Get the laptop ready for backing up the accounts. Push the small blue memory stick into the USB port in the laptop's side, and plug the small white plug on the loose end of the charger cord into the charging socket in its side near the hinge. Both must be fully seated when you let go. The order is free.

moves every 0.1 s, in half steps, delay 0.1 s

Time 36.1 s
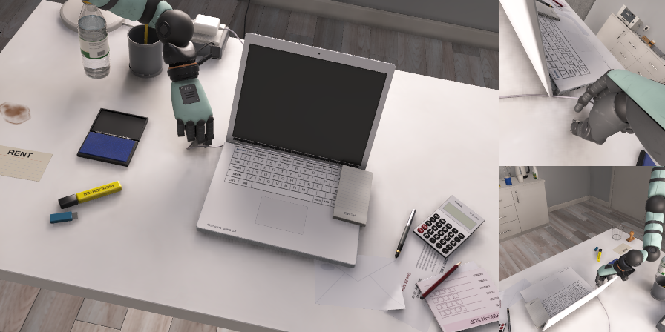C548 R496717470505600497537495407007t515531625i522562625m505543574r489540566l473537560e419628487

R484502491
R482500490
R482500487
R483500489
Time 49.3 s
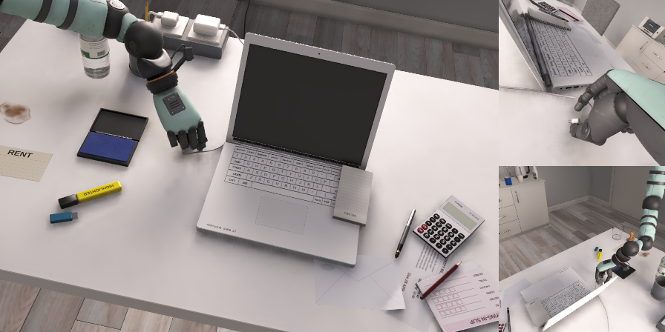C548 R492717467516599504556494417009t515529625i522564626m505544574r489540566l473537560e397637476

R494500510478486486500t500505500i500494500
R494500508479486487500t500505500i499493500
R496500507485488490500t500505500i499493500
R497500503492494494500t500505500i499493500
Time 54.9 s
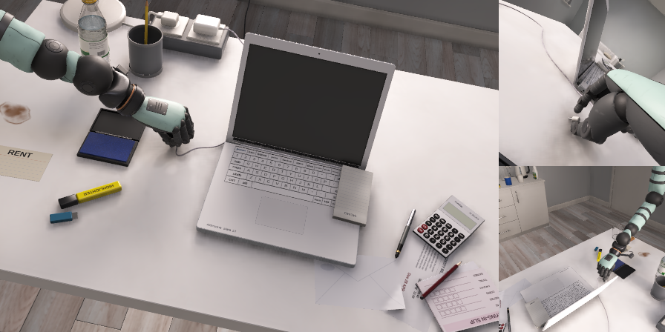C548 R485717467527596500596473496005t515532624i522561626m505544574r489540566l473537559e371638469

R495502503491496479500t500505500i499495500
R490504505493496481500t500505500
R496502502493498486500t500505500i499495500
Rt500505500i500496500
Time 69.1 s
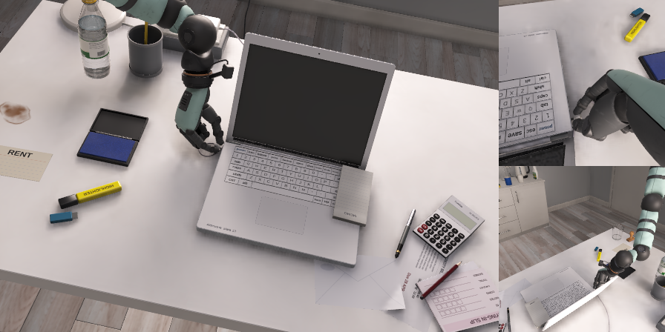C548 R505717467556582496437540433000t514536624i521556625m505544570r489541562l473538557e428624485

Ri500499500
hold
hold
Rt501504499i500496499
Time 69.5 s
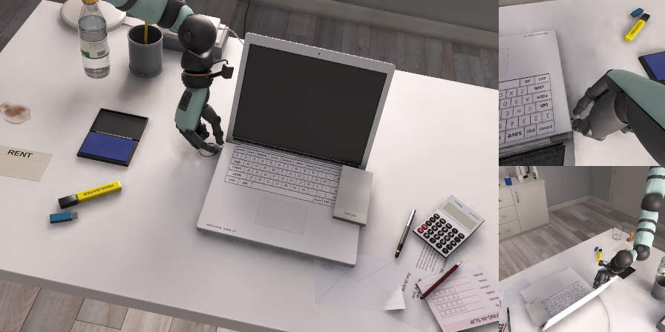C548 R505717467556583496437540433000t514536624i521556626m505544571r489541563l473538557e428624485

R500500500504502498500m500500498r500500499l500500499
R498500499513506498500t501505499i500495499r500500498
R500502497518508497500i500495498m500500498
R501502498520506496500l500500499
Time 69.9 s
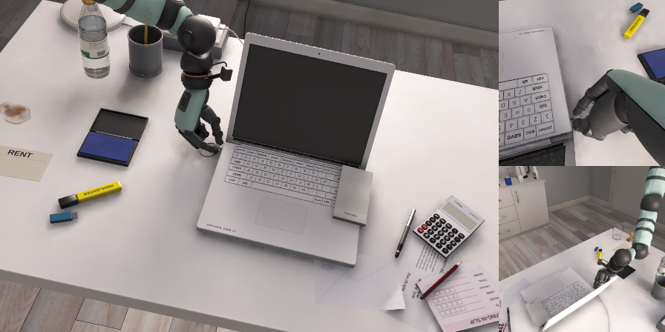C548 R505717467557582500436544438000t514537624i521555626m505544569r489541562l473538556e426625484

R501502498517506496500m500500499
R501502498510504498500
R503502500
hold
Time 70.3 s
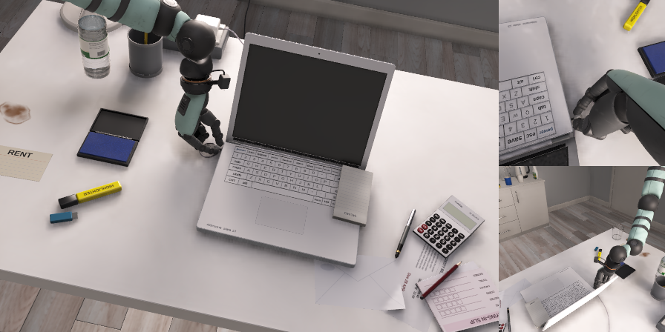C548 R505717467559581505435552445000t514538624i521556626m505544568r489541561l473538555e422628479

hold
R503502500
hold
hold
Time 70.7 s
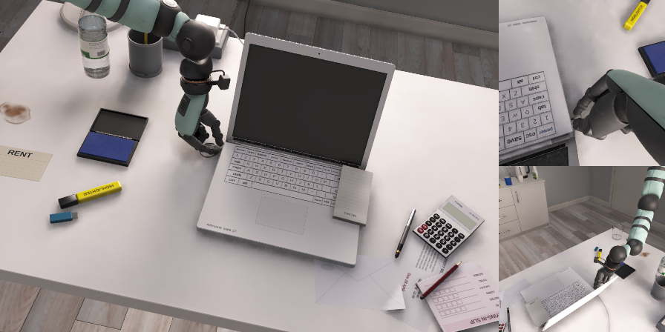C548 R505718467559581505435552445000t514538624i521555625m505544568r489541561l473538555e422628479

hold
Ri500495499r500501499
R504502501t502505498i500494498m500500499l500500499
Rt502506498i499493498r500501498l500501499
Rm500500498l500501498
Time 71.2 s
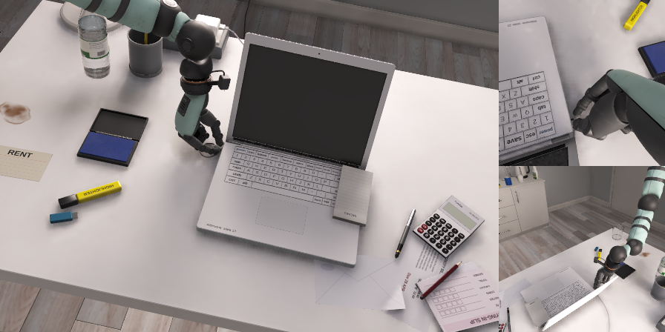C548 R505718467559581505435551445000t513537624i521554625m505544568r488542560l473538555e422628479

hold
R503502500t502503499i500497499m500500501r500499501l500500501
R502502501500498500500t502497500i501504500m500500505r500499504l500499504
R502500501496494499500t502492500i501509500m500500506r500499506l500499505
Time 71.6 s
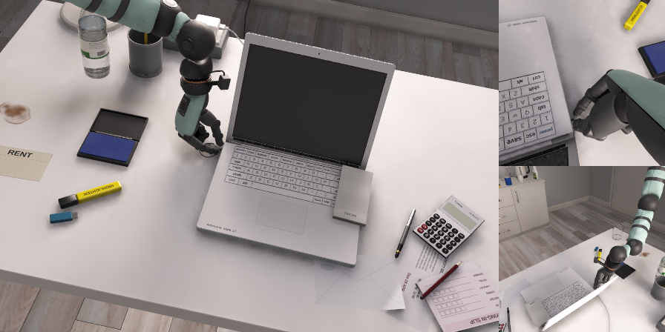C548 R505718466559581505435551445000t513537624i521554625m505544567r488541560l473539554e422628479

R500498500491490498500t502492500i501510500m500500506r500499505l500499504
R496494502487486497500t502491501i501511501
R492492503484484497500t502491501i501510501
R487494510484482497500t501496501
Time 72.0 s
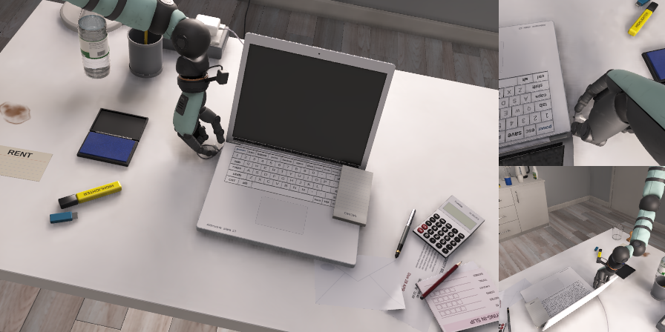C548 R504717467560580504441548435009t515529624i522564625m505543574r489540566l473538559e420629480

R485496511484482497500t499500500i500500501
R487500512485484495500t499502500i500497500
R494500513490488497500
R500500513493494499500
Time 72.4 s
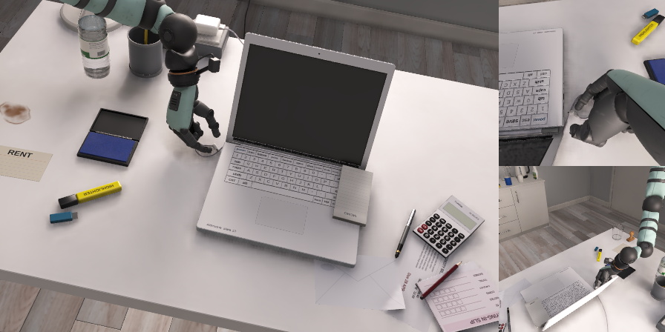C548 R502716469561579503451542423011t515528624i522565626m505543574r489540566l473538559e416630483

R505500512i500499500
R506500508
hold
hold
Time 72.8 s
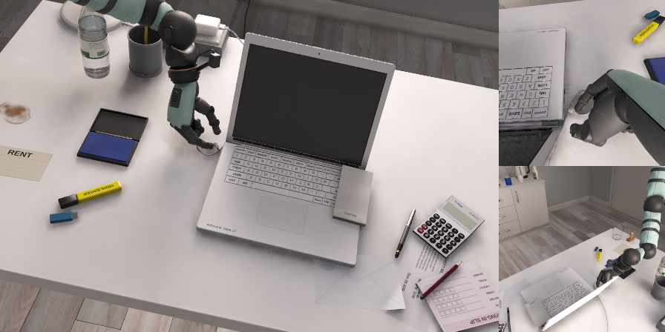C548 R502716471561579503452540422010t515528624i522564626m505543574r489540566l473538559e417630484

hold
R496500502500494500500
R492500501499488502500
R489502501497484503500
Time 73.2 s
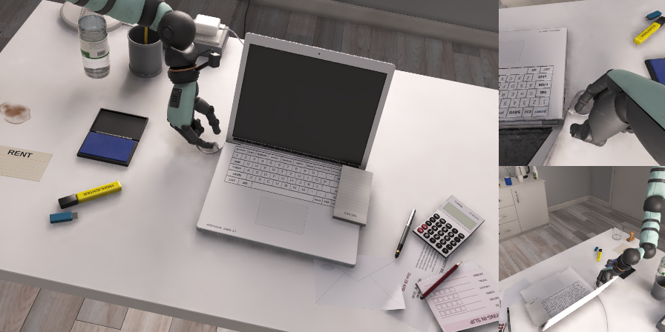C548 R502716471561579504455540420010t515528624i522564626m505543574r489540566l473538559e416630484

R492502501499482502500
R489500501499480502500
R486500498497480503500
R489500501496482502500
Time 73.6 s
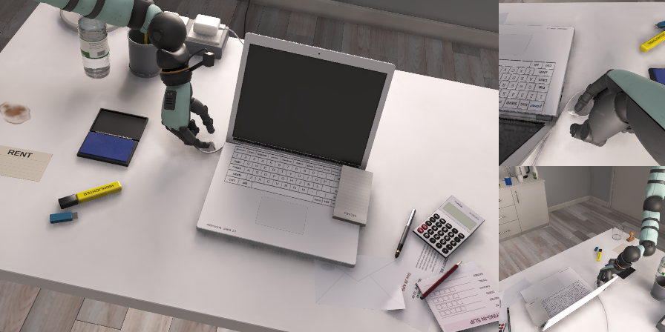C548 R499716472558580512465538414010t515528624i522564626m505543574r489540566l473538559e410633481

R492500501497486500500
R496500502500492500500
hold
R502500501
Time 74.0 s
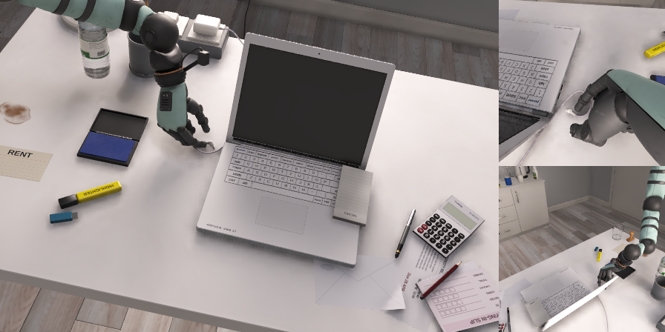C548 R497716472557581516473536411010t515528624i522564626m505543574r489540566l473538559e406634480

hold
hold
R500490500e502490501
R500474500e502472501
R500458500e500460500
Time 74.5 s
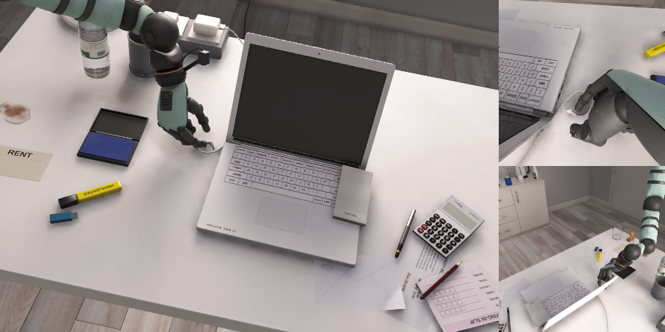C548 R497716472557581516473536411010t515528624i522564626m505543574r489540566l473538559e405634480

R500452500e500458500
R500452500e500458500
R500458500e500458500
R500470500e503460500
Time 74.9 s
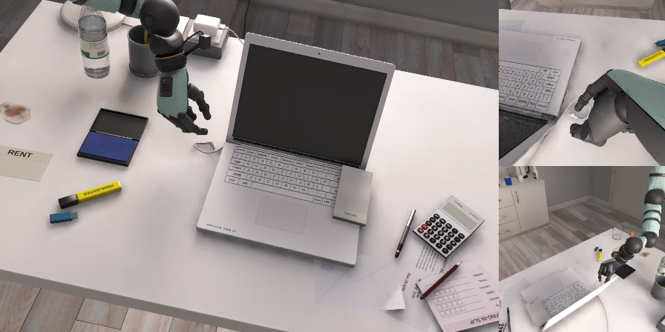C548 R498706472557581516473536411010t515528624i522564626m505543574r489540566l473538559e405625479

hold
hold
hold
hold
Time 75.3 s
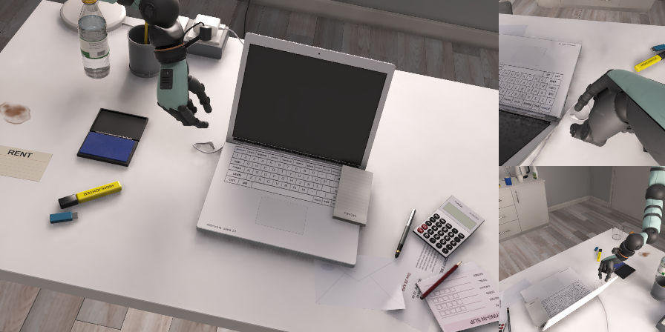C548 R498702472557581516473536411010t515528624i522564626m505543574r489540566l473538559e406620480

hold
R498500499
hold
R497500497 B502500500
R494500498 B503501500
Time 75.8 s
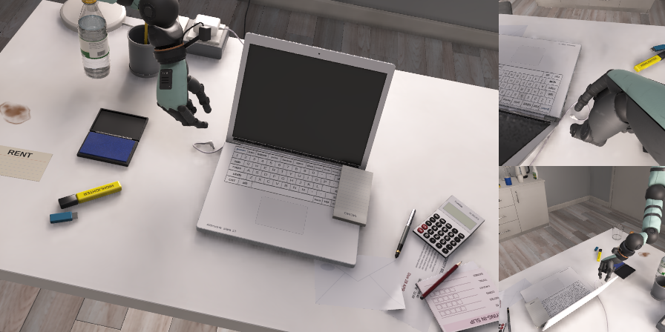C548 R497702472557581516473536411010t515528624i522564626m505543574r489540566l473538559e405620479

R493498496 B504501500
R488500495 B505501500
R490500494 B507502500
R487500494 B508502500
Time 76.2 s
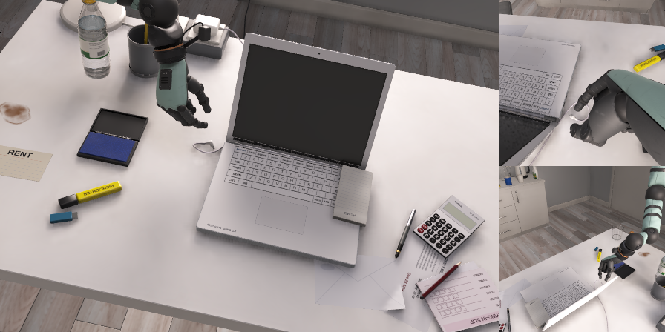C548 R497702472557581516473536411010t515528624i522564626m505543574r489540566l473538559e405621479

R485500493 B509502500
R482500490 B509502500
R482500490 B510502500
R479500490 B511503500
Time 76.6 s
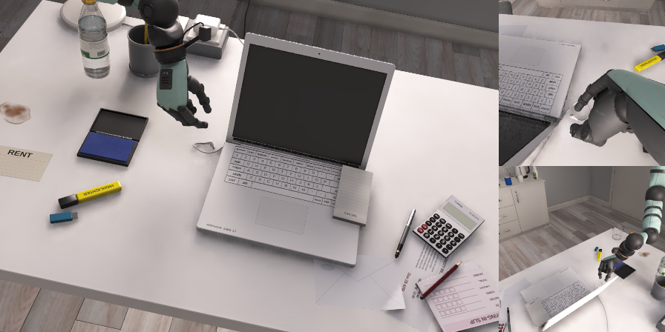C548 R497702472557581516473536411010t515528624i522564626m505543574r489540566l473538559e405622480

R478500489 B513503500
R477500490 B513503500
R478500486 B514503500
R473500485 B514503500
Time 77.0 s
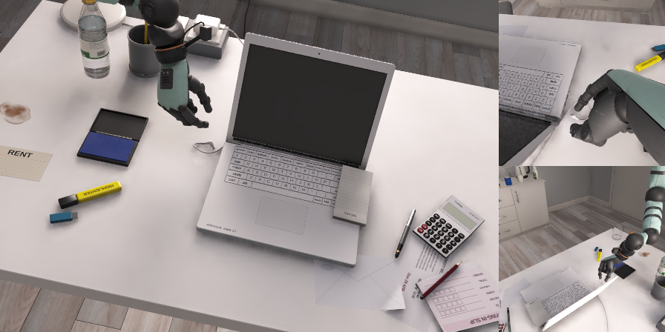C548 R498702472557581516473536411010t515528624i522564626m505543574r489540566l473538559e405623480

R474500488 B515504500
R472500487 B515504500
R472500487 B516504500
R472500484 B516503500
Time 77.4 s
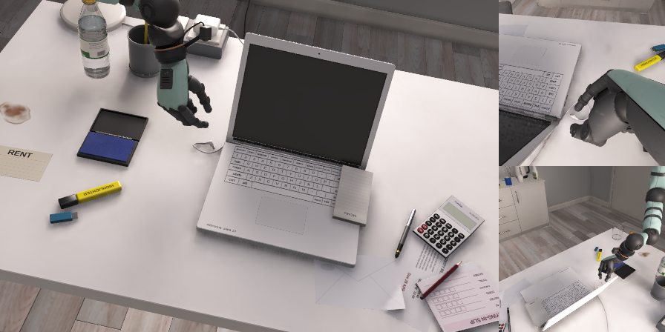C548 R498702472557581516473536411010t515528624i522564626m505543574r489540566l473538559e405624480

R470500485 B516503500
R470500485 B516504500
R472500487 B516504500
R472500487 B517504500
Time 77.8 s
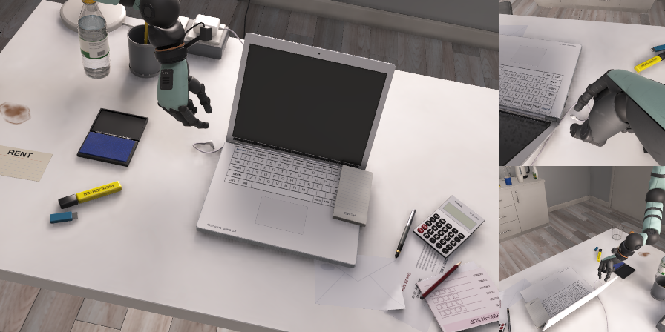C548 R498702472557581516473536411010t515528624i522564626m505543574r489540566l473538559e404624481

R472500484 B517504500
R472500487 B516504500
R470500485 B515504500
R470500485 B515503500
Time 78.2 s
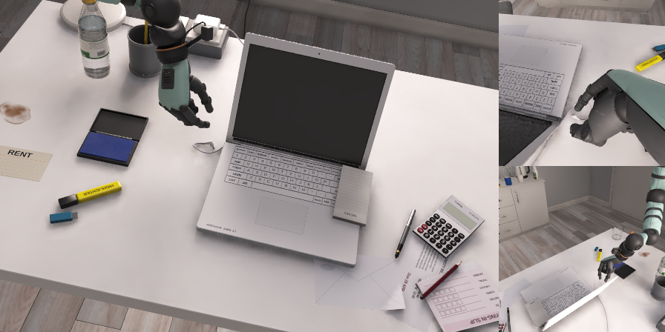C548 R498702472557581516473536411010t515528624i522564626m505543574r489540566l473538559e405624481

R475500486 B515503500
R475500486 B515503500
R475500489 B514504500
R476500488 B513503500
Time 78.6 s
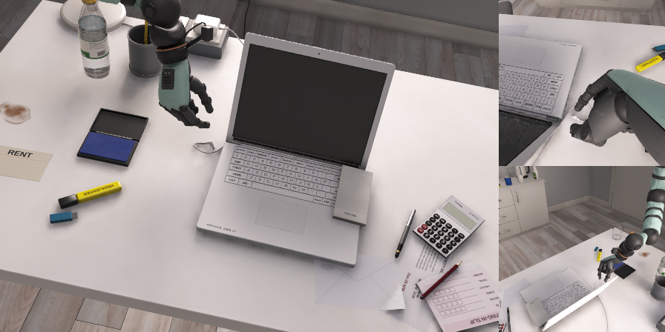C548 R498702472557581516473536411010t515528624i522564626m505543574r489540566l473538559e405623482

R478500489 B512503500
R481500489 B511503500
R481502492 B510503500
R484500491 B510502500
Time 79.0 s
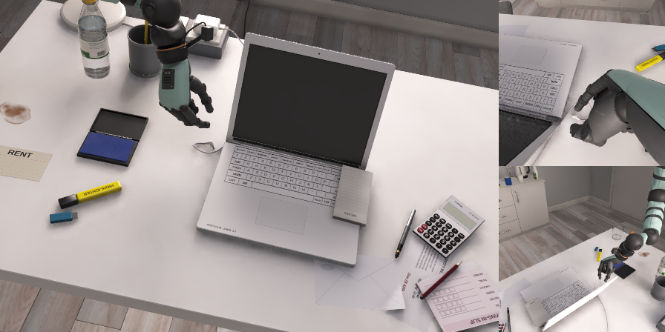C548 R498702472557581516473536411010t515528624i522564626m505543574r489540566l473538559e405623483

R484500491 B509502500
R488500492 B508502499
R487500494 B507501499
R491500495 B505501500
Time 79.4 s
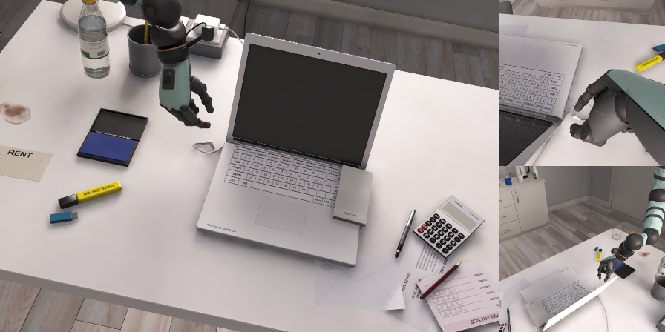C548 R499702472557581515472536411010t515528624i522564626m505543574r489540566l473538559e405622484

R493500496 B504501501
R493500499 B503501500
hold
R498500499
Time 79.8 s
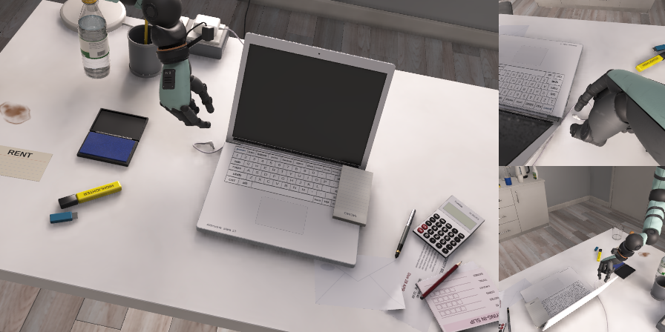C548 R499702472557581515473536411010t515528624i522564626m505543574r489540566l473538559e405621485

hold
hold
hold
R500506500493500502500t500503500i500497500
R500512500486502504500i500497499
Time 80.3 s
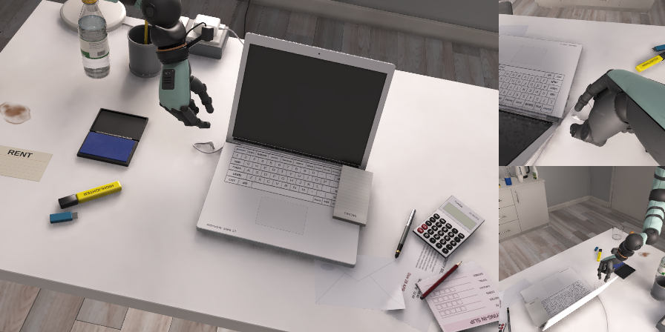C548 R498702472557581515472536411010t515529624i522564626m505543574r489540566l473538559e405621485

R503516503480504504500t501506498i500494498m500500497r500500498l500500498
R500522503474504506500t500501500i500499500m500500499r500500501l500500501
R500524503471504507500t500502500i500499500r500500501l500500501
R500526503469504508500t500503499i500497499m500500498r500501498l500500499
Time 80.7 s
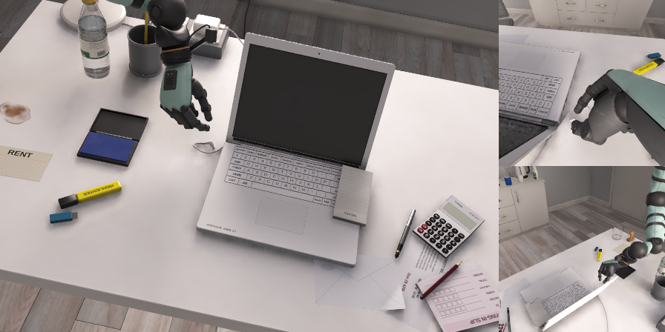C548 R498706472554584500469519407004t515533624i522560625m505543573r489540565l473538559e414623485

R500526503469504508500t500499501i500501501m500500501r500500501l500500501
R503524503474504506500t500501500i500500501r500500501l500499500
R504522498479504506500t500503499i500497499m500500499r500500499l500500499
R507522495486502504500t500499500i500501500m500500501r500500501l500500501
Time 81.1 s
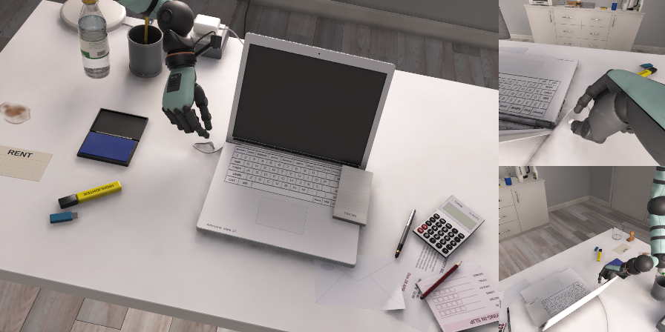C548 R499712471549585480466498406003t515534624i522560625m505543574r489540566l473537559e429624494

R508518497493502502500r500500501l500500501
R505516494r500500501
R508516494
R508514494
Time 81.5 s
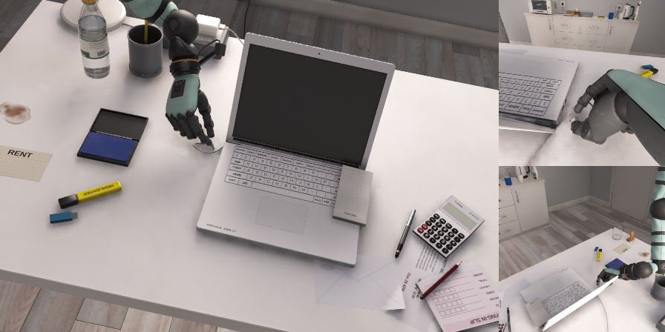C548 R500716470548584476465493406004t515533624i522561625m505543574r489540566l473537560e437623500

R505508497
hold
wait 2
Rt500503500i500497500
Rt500504500i500496500
